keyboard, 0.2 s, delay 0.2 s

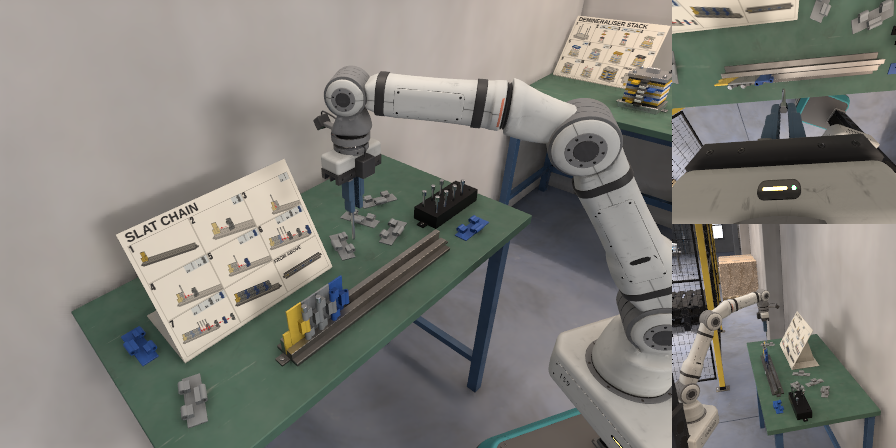R 4 491 752, 0 100 0, 73 0 68, 11. Base. Camera 782, -4 58 81, 100 6 0

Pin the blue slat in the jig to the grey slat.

> a14 f23 s14 e1 x11
